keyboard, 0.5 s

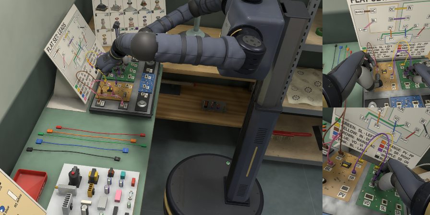R -131 1071 1492, -7 96 -25, -99 -3 16, 0, tips 15 36 124, 16 54 126, 7 45 63, -10 43 56, -22 42 51. L -154 943 1338, 18 85 50, 94 -29 16, 14, tips 18 -26 107, 17 -67 108, 6 -43 74, -10 -40 66, -21 -40 59. Base. Camera 1899, 5 65 76, 100 -7 0

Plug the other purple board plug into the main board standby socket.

R> d1 f10 w1 thumb 2 8 -3 index 2 -7 -4 L> d20 f1 s100 k10 q17 l2
